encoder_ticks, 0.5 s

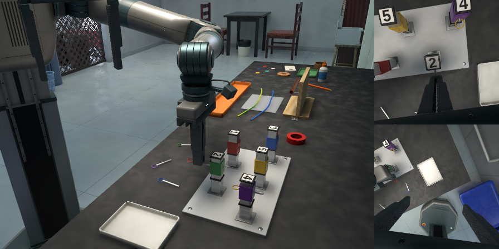R joints 101 -1 -83 75 -81 100 -103, 598 117 365, 0 0 -100, 0 -100 0, 128. L joints 61 50 -65 95 72 -94 75, 618 359 95, 0 1 -100, 57 -82 -1, 4. Torso joints 782. Camera 1206 6 505, -80 44 -41, 49 87 -3
3200,2040,1106,2904,1127,3181,882,128,2744,2619,1307,3131,2862,982,2907,4,782

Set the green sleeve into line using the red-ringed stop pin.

3200,2040,1106,2904,1127,3180,882,128,2747,2617,1309,3117,2859,986,2895,0,782
